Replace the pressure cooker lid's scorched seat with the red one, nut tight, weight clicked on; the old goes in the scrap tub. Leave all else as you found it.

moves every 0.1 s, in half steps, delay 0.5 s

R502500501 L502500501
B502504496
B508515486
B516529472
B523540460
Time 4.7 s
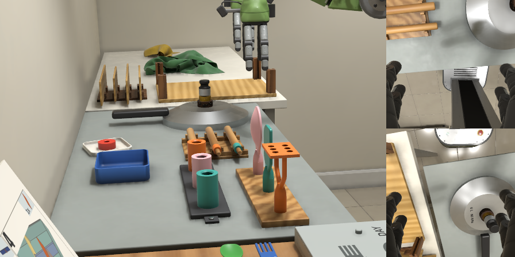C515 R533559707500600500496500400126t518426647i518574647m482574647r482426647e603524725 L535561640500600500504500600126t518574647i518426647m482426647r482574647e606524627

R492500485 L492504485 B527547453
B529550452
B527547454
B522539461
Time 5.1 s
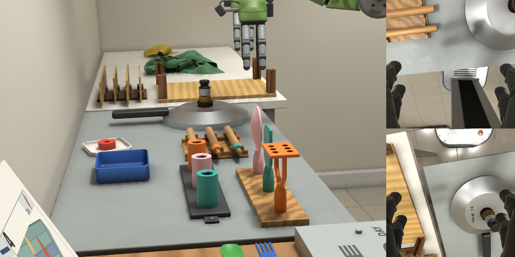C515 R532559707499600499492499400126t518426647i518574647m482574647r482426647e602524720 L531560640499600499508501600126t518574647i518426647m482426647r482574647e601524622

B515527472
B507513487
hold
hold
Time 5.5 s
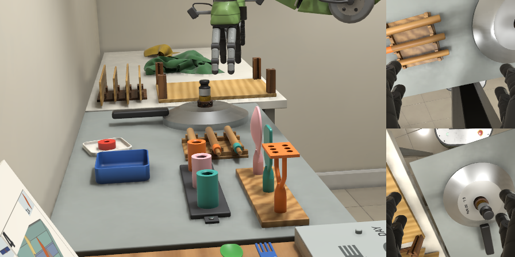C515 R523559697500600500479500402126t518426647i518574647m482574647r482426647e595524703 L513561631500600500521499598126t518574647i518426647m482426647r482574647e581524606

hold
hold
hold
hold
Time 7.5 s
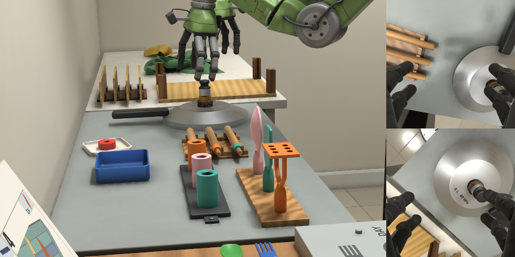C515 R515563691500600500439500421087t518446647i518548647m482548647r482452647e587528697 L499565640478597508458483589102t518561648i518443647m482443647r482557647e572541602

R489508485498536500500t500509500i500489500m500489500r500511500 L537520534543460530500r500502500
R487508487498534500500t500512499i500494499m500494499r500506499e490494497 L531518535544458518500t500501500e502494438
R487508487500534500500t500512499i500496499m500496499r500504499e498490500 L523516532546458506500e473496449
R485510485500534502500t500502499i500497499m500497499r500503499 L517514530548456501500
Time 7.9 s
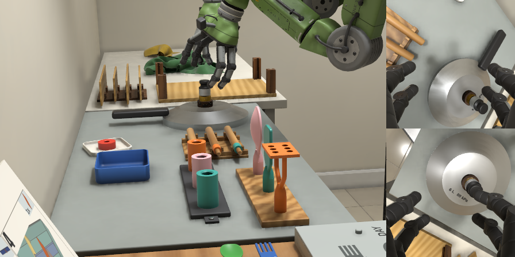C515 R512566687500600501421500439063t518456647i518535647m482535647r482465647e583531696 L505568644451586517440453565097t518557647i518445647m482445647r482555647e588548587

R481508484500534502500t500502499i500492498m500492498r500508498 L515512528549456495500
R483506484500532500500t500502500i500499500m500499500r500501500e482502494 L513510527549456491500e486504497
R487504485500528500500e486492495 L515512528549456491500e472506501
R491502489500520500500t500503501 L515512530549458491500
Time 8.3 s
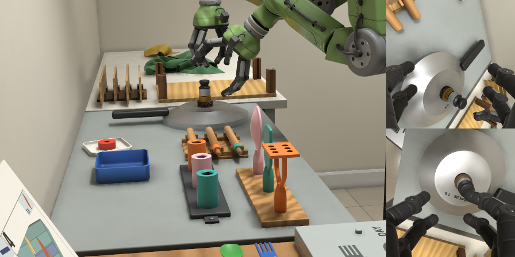C515 R509568684500600500408500461039t518470646i518525646m482525646r482475646e581531695 L510571651433571524434429526098t518557647i518443647m482443647r482557647e588547571

R495500493500514502500t500499500i500501500m500501500r500499500 L515512530549460491500
Rt500503500i500494499m500494499r500506499 L515512532551460489500
Rt500502500i500501500m500501500r500499500 L517514534551460489500
Rt500503500i500497500m500497500r500503500 L517512536551462489500
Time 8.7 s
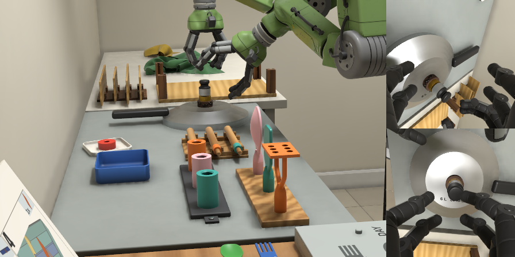C515 R505569681500600500401500483033t518473646i518522646m482522646r482478646e577531694 L513574657428565526430431479098t518557647i518443647m482443647r482557647e581548569

R502500500i500503501m500503501r500497501 L517514536551462491500
L514514538553462489500
L514512538553466489500
Ri500502500m500502500r500498500 L513512531543472490500
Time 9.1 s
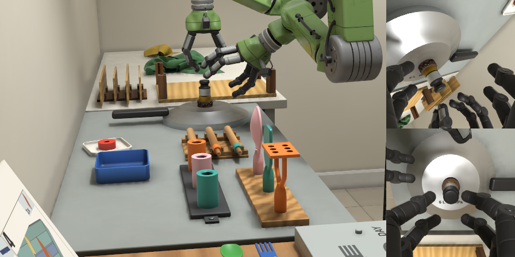C515 R504569680500600500401500489030t518475646i518521646m482521646r482479646e576532694 L516577663425560527439452437098t518557647i518443647m482443647r482557647e576551572

L512508523533480493500
L507504513519488496500
hold
hold
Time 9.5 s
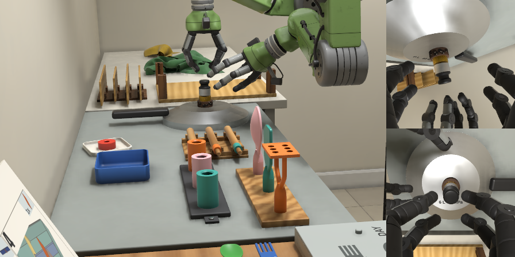C515 R504570680500600500401500489031t518476646i518523647m482523647r482477647e576532694 L518579671422555528457485411098t518557647i518443647m482443647r482557647e572554577

hold
hold
hold
R504498500
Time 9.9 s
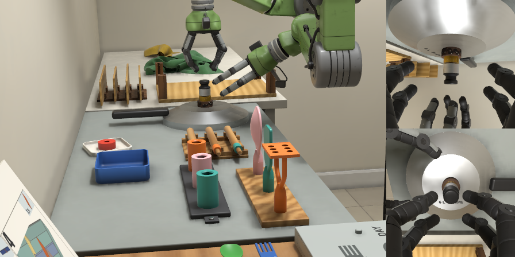C515 R504570680500600500401500489032t518476646i518524646m482524646r482476646e576532694 L520581675420553528467500406098t518557647i518443647m482443647r482557647e571555580

L504498498
hold
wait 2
R500518498e504498500 L483514506
R498536498e504508500 L469526513e507500507
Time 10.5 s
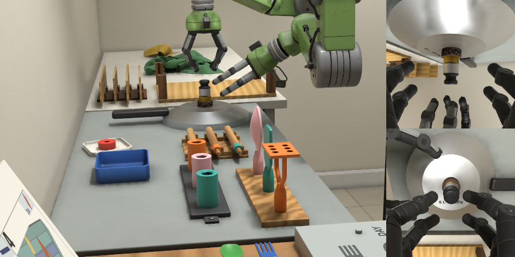C515 R505570680500600500401500489032t518476646i518524646m482524646r482476646e576532694 L520581674420553529466500406098t518557647i518443647m482443647r482557647e571555580

R500548498e506520501 L462532514500500502500e513502515
R500552500 L465532513e511504515
R502550500 L477528508e507504511
R502540500 L492522503e504502504
R502522498 L500522500e500500500
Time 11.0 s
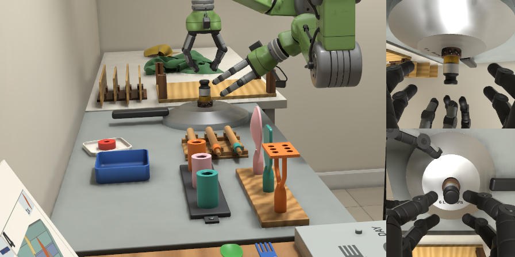C515 R505572680500600500401500489032t518476646i518524646m482524646r482476646e577532694 L517582675420553529466500406098t518557647i518443647m482443647r482557647e572555581

L502524498e500500500
L502522500e500500500
L502528498e500502500
L500530496i500498500e500502500
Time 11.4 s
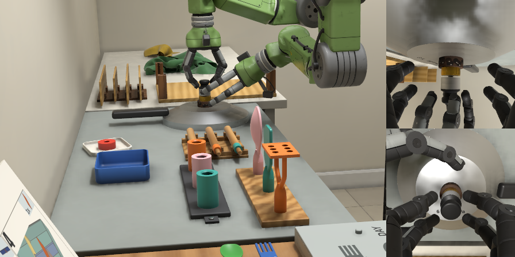C515 R504583680500600500401500489032t518476646i518524646m482524646r482476646e578537694 L511589677420553528466500406098t518557647i518443647m482443647r482557647e574556584

Lt502498501e500502498
Lt502497501i500497500
Li500496500
Lt503496500
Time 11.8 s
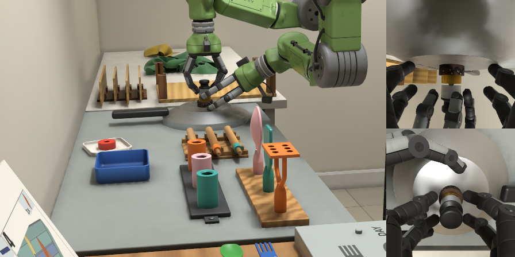C515 R505584679499600500401500489032t518476646i518524646m482524646r482476646e578538694 L511591678420551530466502406098t517558646i518445647m482443647r482557647e573556584

hold
R496502504 Li500495500
hold
R496500504 Lt504496501
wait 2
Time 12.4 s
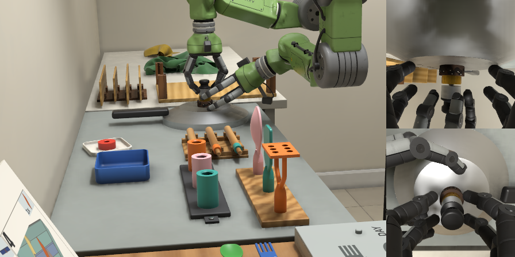C515 R505584679499600500401499489032t518476646i518524646m482524646r482476646e578538694 L511591678419551530467502406098t517558646i518444647m482443647r482557647e573556584

Lt505497501
R498502504t500504500i500495500m500495500r500505500
R497504506t500510500i500490500m500490500r500510500
R497506508t500511500i500489500m500489500r500511500 L501530494
Rt500505498i500492497m500492497r500508497 Li500496499
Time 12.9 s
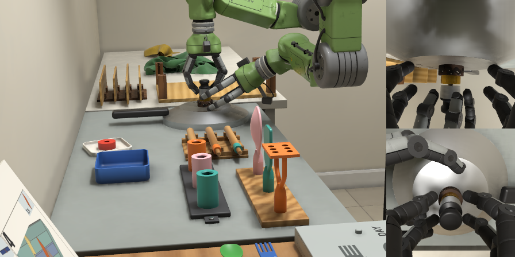C515 R504584680499600500401499489032t518476646i518524646m482524646r482476646e578538694 L511591678419551529467501406098t517557646i518443647m482443647r482557647e573556584

Rt500501500i500499500m500499500r500501500
Rt500501499i500498499m500498499r500503499
Rt500510497i500487495m500486495r500515495
Rt500518492i500475488m500475488r500526487 Lt505498500
Rt500520491i500473486m500472485r500530484 Li500497501
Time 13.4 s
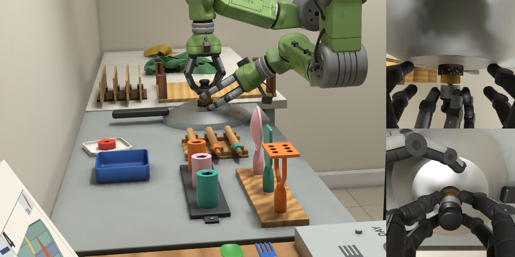C515 R504585680499600500401500489013t518486646i518515647m482515647r482485647e578538694 L511591678419551529466501406098t518557647i518443647m482443647r482557647e573556584

Rt500512495i500483492m500479490r500523489
Rt499508496r500522489
Rt499509495i500483491m500479489r500524488
Rt499510495 Li500498500
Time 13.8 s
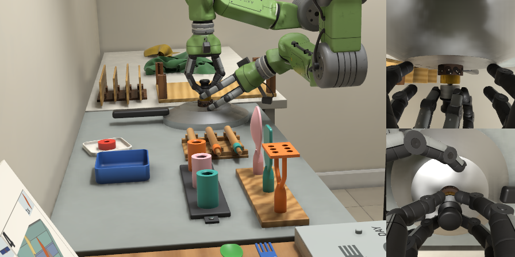C515 R504585681499600500401500489005t519489645i518510644m482511645r482487646e578538694 L511591678419551529466500406098t518556647i518442646m482443647r482557647e573556584

Rt499510494i500481490m500478488r500525487 Lt504499500
Rt499509495i500483491m500479489r500524488
Lt504500500i500499500
Rt499508496i500484492m500480490r500523489
hold
R498494500
R498486500
R498478500i500485492m500481491r500522490 Lt504500501
R498474500t499507496i500486493m500482491r500521490 Li500500501
R500474500t499506497i500487494m500484492r500520491
R498466502i500488494m500485492r500519491
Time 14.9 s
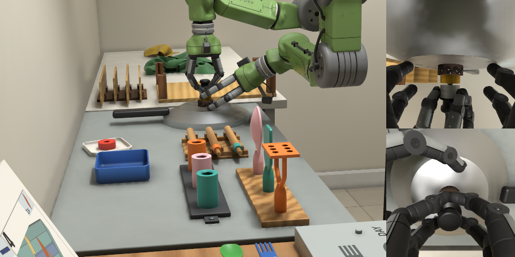C515 R504585681499600501401500489000t519494643i518507643m482510645r482487646e578538694 L511591678419551529466500406098t519556646i518442646m482443647r482557647e573556584

R498468502t499502499i500494497m500491496r500513495 Lt504501500
R498482502i500493497m500490496
Rt499504498i500491496m500487494r500516493
Rt499507497i500488494m500484492r500519491
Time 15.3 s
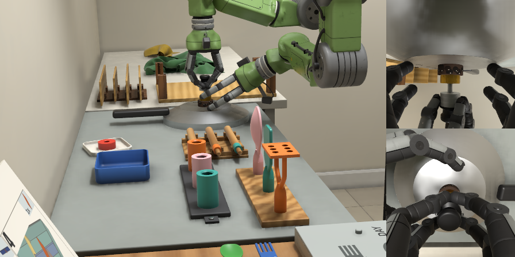C515 R504581680499600500401499489000t520494644i518507644m482509645r482487646e578536694 L511591678419551529466500406098t519556647i518443647m482443647r482557647e573556584

Rt499507496i500486493m500483491r500521490
hold
Ri500487493m500484492
R498502500t499508496i500485492m500482491r500522489
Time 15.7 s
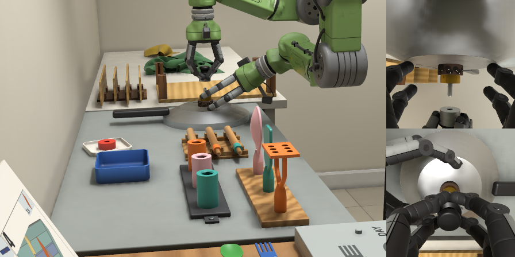C515 R504576681499600500401499489000t519493644i518507644m482510645r482487646e577534694 L511591678419551530466500406098t519556647i518443647m482443647r482557647e573556584

Rt499510495i500482490m500479489r500525487 Lt504502500
Rt499511495i500481490m500478489r500526487
Rt499512494i500480489m500477488r500527486 Li500500499
Rt499511495i500481490r500526487
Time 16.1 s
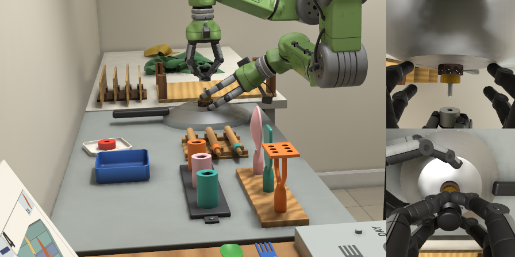C515 R504576681499600500401499489000t519493643i518507644m482510645r482487646e577534694 L511591678419551530466500406098t519556647i518443647m482443647r482557647e573556584

Rt499510495i500482491m500480490r500524488 Lt504502500
Rt498507497i500485493m500484492r500521490 Lt504501500i500500501
Rt498505498i500488495m500487494r500518492 Lt504501499
Rt498504498i500489495m500488494r500517493
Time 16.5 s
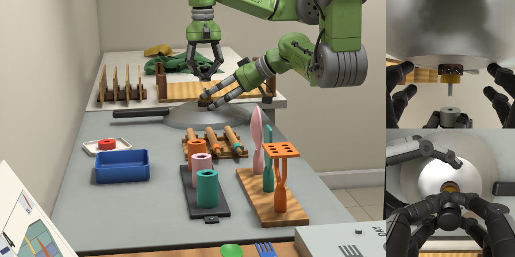C515 R504576680499600500401499489000t520494643i518507643m482508644r482488646e577534694 L511591678419551530466500406098t519557647i518443647m482443647r482557647e573556584

R485502509500502498500t499502499i500493497m500491496r500513495
R464508521500504498500t499500500i500495498m500493497r500511496
R440514536500508500500t499500500i500496499m500495498r500510497
R423518549500510500500t498500500i500497499r500509497
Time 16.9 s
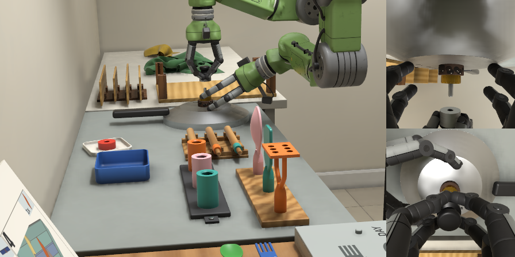C515 R504576680499600500401499489000t520495643i518507644m482508645r482488646e577534694 L511591679419551530466500406098t519557647i518443646m482443647r482557647e573556584

R412520554500510502500t498499500i500498499m500496498r500508497
R408522555500510502500i500499499m500497498r500507497 Lt504501501i500500501
R410526557500510502500t499498501i500499500m500498499
R410528557500510502500t499500500i500497499m500495498r500509496
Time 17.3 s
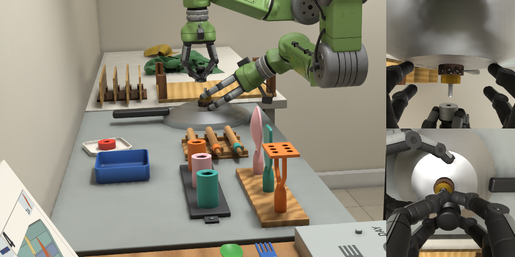C515 R498578684500600501400500492000t520493644i518507644m482509645r482487646e571534694 L511591678419551530466500406098t519557646i518443646m482443647r482557647e573556584

R421538550500508502500t499503499i500492497m500490496r500513495
R436550540500508502500
R457560526t499504499r500513495
R477564514t499502500i500494498m500492497r500512496 Lt504500500i500499501
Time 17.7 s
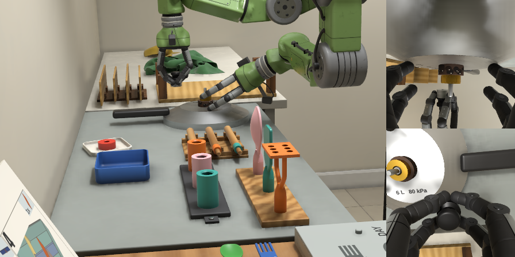C515 R479582696501600500400501499000t520492644i518508644m482510645r482487646e554532697 L511591678419551530466500406098t519557646i518443647m482443647r482557647e573556584

R491558505t499501500i500495499m500494498r500510497
R500542500t499499500i500497499m500496498r500508497
R502528500t499498501i500499500m500497499r500506498 Li500499500
R500522500i500501500m500499500r500505498
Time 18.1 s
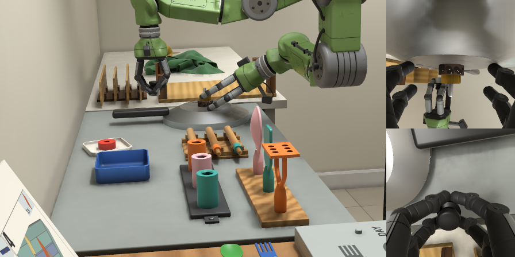C515 R466592704501600500400501505000t520493644i518507644m482509645r482487646e542530700 L511591679419551530466500406098t519557647i518444647m482443647r482557647e573556584

R498516500t499497501i500502500m500500499r500504498
Rt499492501i500507501m500505500r500498499
Rt499486502i500513502m500512501r500491500
Rt499484502i500514502m500513501r500490500
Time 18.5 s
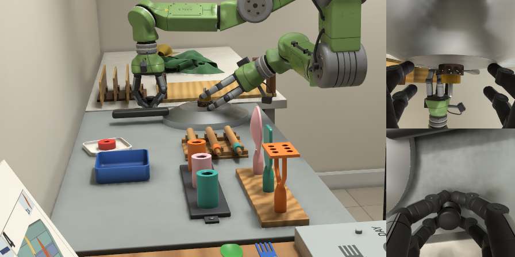C515 R465602705500600500400500505000t520492645i518508645m482510645r482487647e541532701 L511591678419551530466501406098t519557647i518443647m482443647r482557647e573556584

Rt499487501i500510501r500490500
Rt499495500r500495500
Rr500498500
Rt500501500 Li500499500
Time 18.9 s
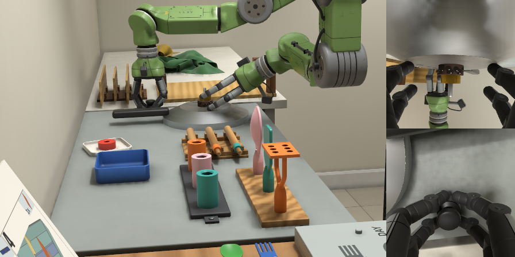C515 R465603705500600500400500505011t520486646i518514646m482514646r482484646e541532701 L511591678419551530466500406098t519557647i518443647m482443647r482557647e573556584

hold
hold
Lt503501500
hold
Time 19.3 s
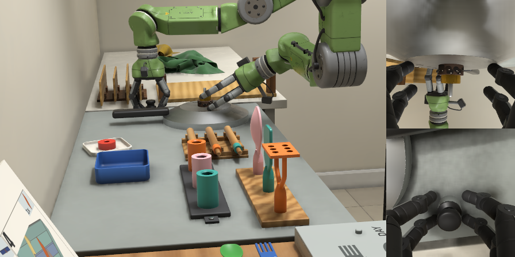C515 R465604705500600500400500505032t519476647i518524647m482524646r482476646e541533701 L511591679419551530466501406098t518557647i518443646m482443647r482557647e573556584

R500500500
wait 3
R500478500e502488500 Le502502496
R500454500 Li500499501
R502436500
R508434497500502500500 Lt504500501
R530444483500506498500
R556458465500510498500 Lt504500500
R573468453500514498500
